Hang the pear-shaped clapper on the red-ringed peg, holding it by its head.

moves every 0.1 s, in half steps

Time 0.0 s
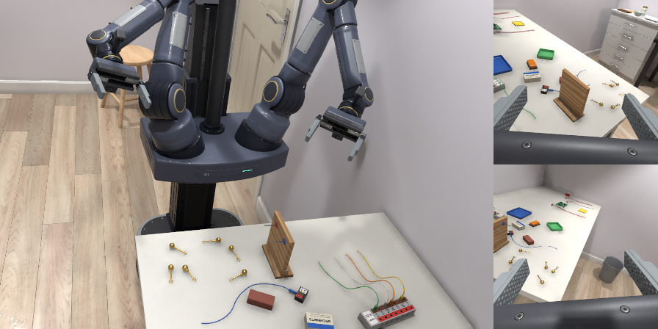C534 R449629490547519414422465449110e463590601 L578644491456526414410492544110e582574593

hold
R503508490504498500500
R507520473510496501500
R512538448520494502500
R518554428530490503500
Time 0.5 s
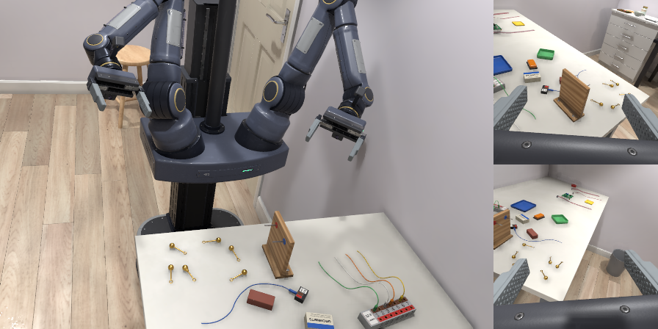C534 R450633485549526417423468445110e457586595 L578644491456526414410492544110e583574593

R523564417537490504500
R527568415539490504500
R531570412539492506500
R533570412539492506494
R535568418537494504500
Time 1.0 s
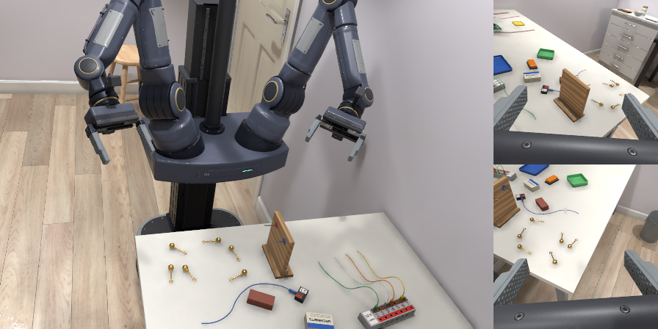C534 R458652461555555437430489429110e442574562 L578644491456526414410492544110e582574593

R537570419539496506484
R542570421539498508500
R544568425537498508488
R552570428535500510500
R557570433534502514486
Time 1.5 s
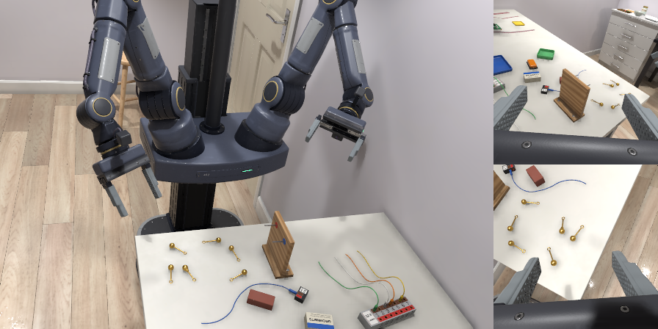C534 R468669442553574459432508427082e435576528 L578644491456526414410492544110e582574593

R566566442530504519500
R573564452526506521494
R579558469519506526500
R585552487514506533500
R575536502505504530500
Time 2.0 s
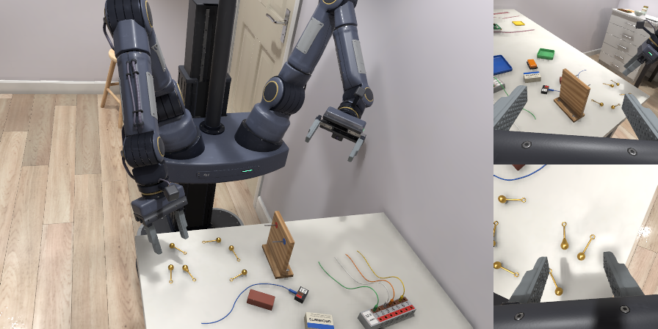C534 R490686431531592476427507432062e447582503 L578644491456526414410492544110e582574593

R557520508501502524500
R529508509498502514500
R513502505
hold
R498500502
hold
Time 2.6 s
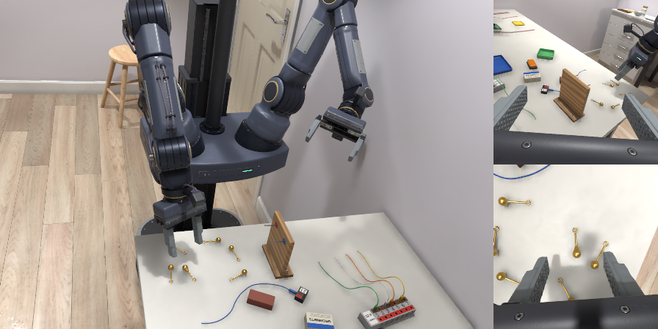C534 R496688432523594475426500433062e458581501 L578644491456526414410492544110e582574593

hold
hold
R498498504
hold
L498498502
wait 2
R500506500507500505493
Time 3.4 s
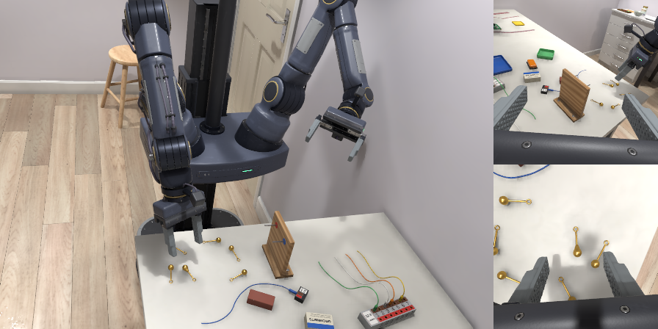C534 R496688433523594475426500433062e458581501 L578644491456526414410492544110e582574593

R500516500511500511478
R502528498520500518500
R502534498525502523466
R504540496527502525500
R504542498525502523500
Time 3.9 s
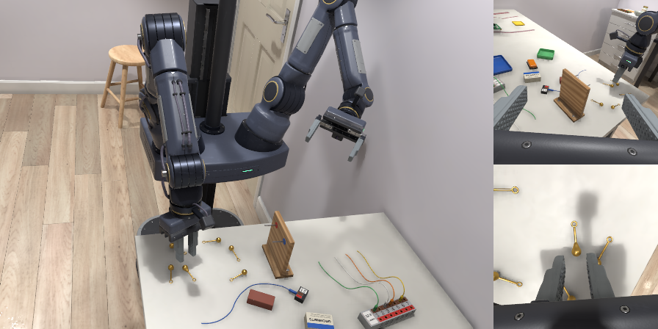C534 R497696432507599492425500433024e470588493 L578644491456526414410492544110e582574593

R500540498516500514500
R500532500507500507500
R498526502
R500520502
R498512500
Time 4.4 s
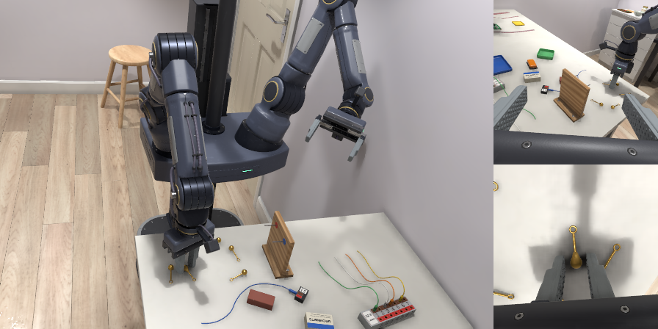C534 R497704432500600500425500434024e476594487 L578644491456526414410492544110e582574593

hold
hold
hold
R500498502500500500476
hold
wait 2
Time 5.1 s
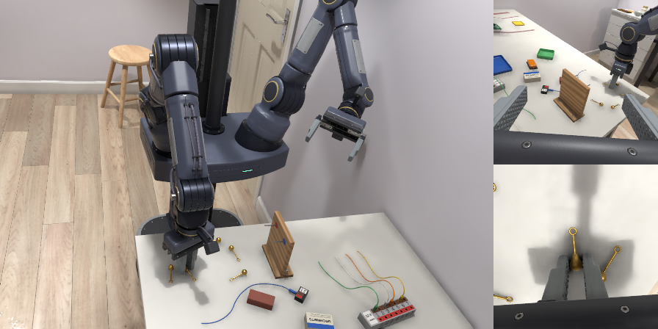C534 R497705431500600500425500434012e476594486 L578644491456526414410492544110e582574593

hold
hold
R500488502500498498500
R504470502499496494500
R510458503496492486500
R518458502493488477500
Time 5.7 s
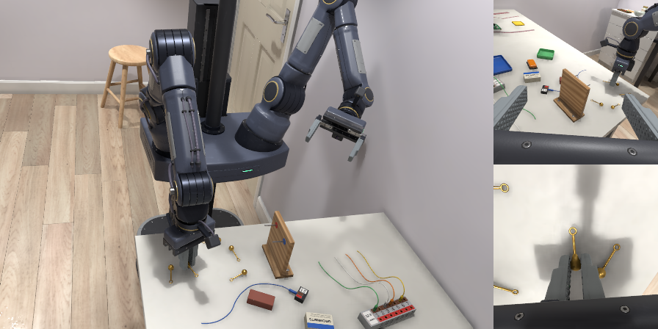C534 R498700432504600499427503432011e473592488 L578644491456526414410492544110e582574593

R525468503491484469500
R528476503490482467500
R531484505490482467500
R531488505492482465500
R531490505490482465500
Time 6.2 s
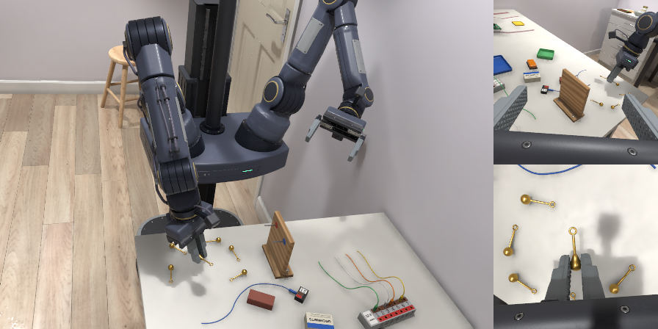C534 R505694432532594494441515421011e459589490 L578644491456526414410492544110e582574593

R529490505490480465500
R529492507490480467500
R527494507492482467500
R529494509492480467500
R529494511490480465500
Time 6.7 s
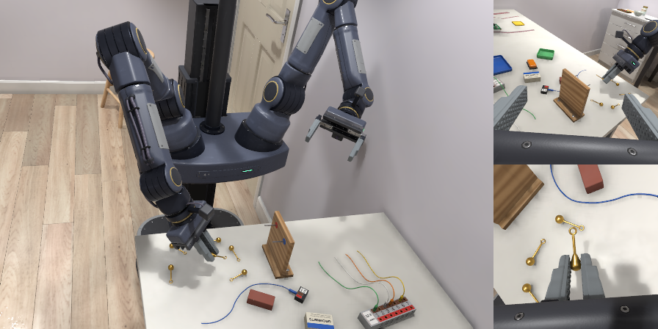C534 R513693433559580495462523410011e445595487 L578644491456526414410492544110e582574593

R529494511490480465500
R527492511490482467500
R529490509490480467500
R529490511490480467500
R528490513492480467500e455566473
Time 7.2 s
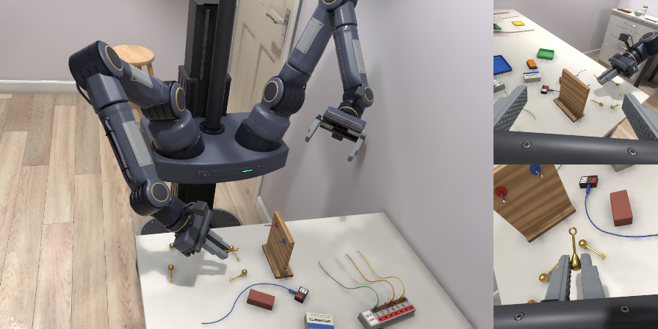C534 R520691435579562500482522404011e433607481 L577644491456526414410492544110e582574593

R528490513490480467500e459570474
R526490513490480467500e469568475
R528488515490480467500
R526486515490480467500
R526486517490480467500
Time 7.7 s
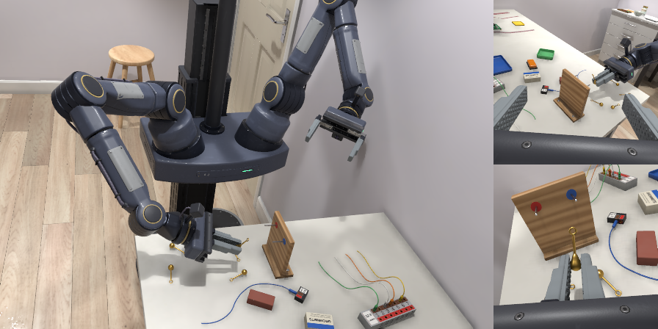C534 R528688439593534513508514401011e425624475 L577644491456526414410492544110e582574593

R526486517491480469500
R526484517489482469500
R522484516489484473500
R515488512492488481500
R509492509497492488500
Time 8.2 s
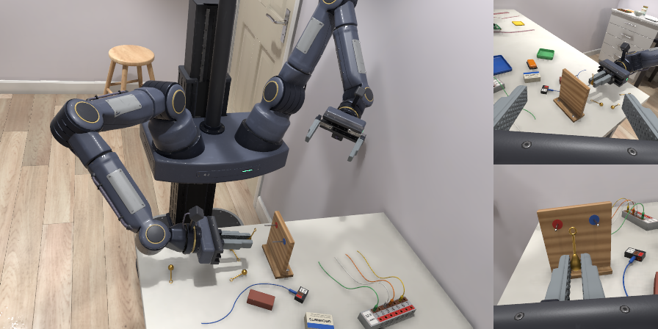C534 R533685442596513525525501403011e425637471 L577644491456526414410492544110e582574593

hold
hold
R500498502
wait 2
R505502511498500500500
R511506523
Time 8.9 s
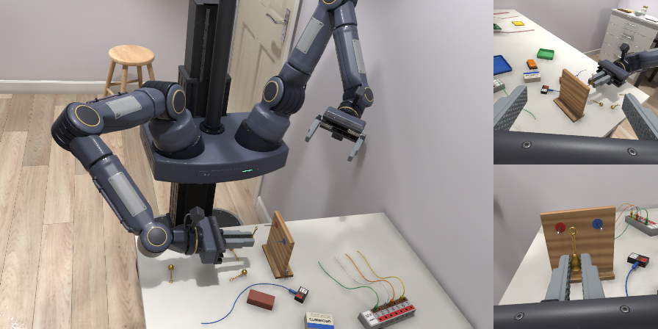C534 R534685443596511527527500404011e425639470 L577644491456526414410492544110e582574593

R515508529
R515508527
R515508523
R512506517
R507502509
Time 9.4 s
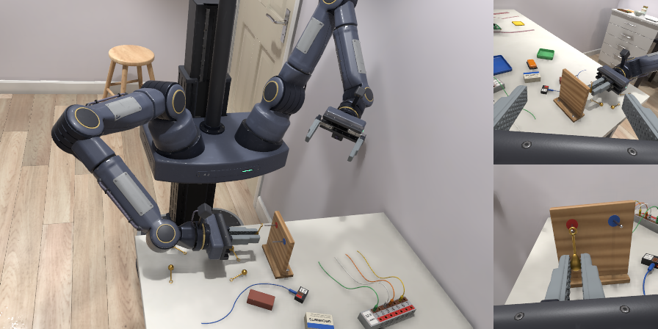C534 R538687449596511526527500404011e426640470 L577644491456526414410492544110e582574593

hold
hold
R502500502
R504502502
R504502502
R504500502
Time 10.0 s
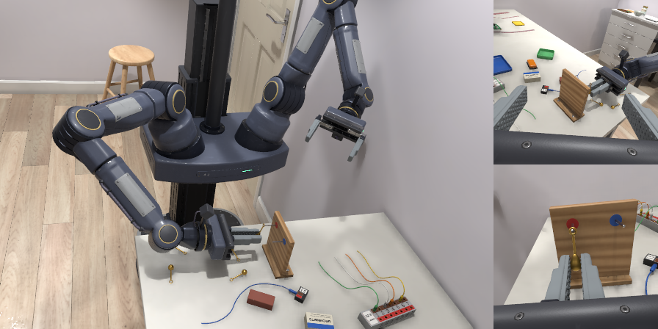C534 R539688449596511527527500404011e426641469 L577644491456526414410492544110e582574593

R506500503
R509500505
R513500507
R515500506
R515500506
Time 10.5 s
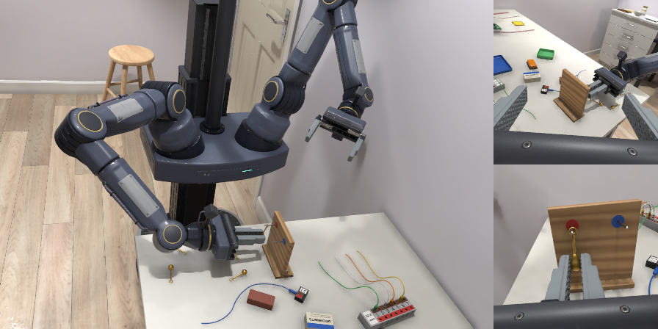C534 R542688450596511527527500404011e428641469 L577644491456526414410492544110e582574593

R513500505
R509500505
R504500504
R502498504
hold
